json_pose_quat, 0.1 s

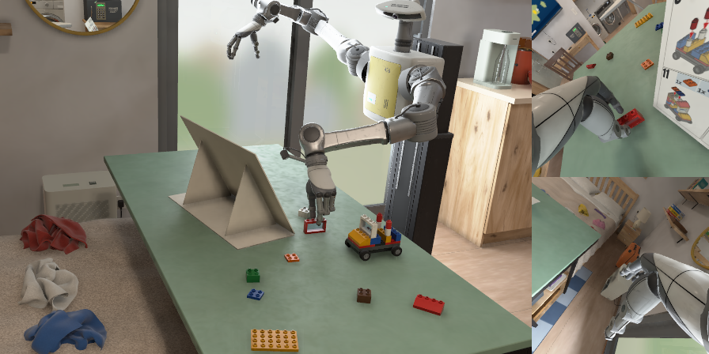R 510 -445 332, 0 0 -100, 100 0 0, 104, tips 9 -10 133, 25 112 135, 6 113 135, -11 113 131. L 667 594 47, 0 0 -100, -5 -100 0, 15, tips 15 -28 135, 17 -72 136, 7 -47 80, -11 -43 71. Base. Camera 1443 2004 749, -37 -86 -34, -92 38 6
{"right": {"position": [0.510, -0.445, 0.332], "rotation": [0.001, -0.707, -0.707, -0.002], "gripper": 0.104, "thumb": [0.009, -0.010, 0.133], "index": [0.025, 0.112, 0.135], "middle": [0.006, 0.113, 0.135], "ring": [-0.011, 0.113, 0.131]}, "left": {"position": [0.667, 0.594, 0.047], "rotation": [0.000, -1.000, 0.027, 0.001], "gripper": 0.015, "thumb": [0.015, -0.028, 0.135], "index": [0.017, -0.072, 0.136], "middle": [0.007, -0.047, 0.080], "ring": [-0.011, -0.043, 0.071]}, "base": [0.000, 0.000, 0.000]}

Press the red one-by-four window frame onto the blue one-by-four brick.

{"right": {"rotation": [0.001, -0.707, -0.707, -0.001], "middle": [0.007, 0.113, 0.135]}, "left": {"position": [0.668, 0.594, 0.043], "rotation": [0.001, -1.000, 0.027, 0.000], "ring": [-0.011, -0.043, 0.070]}}
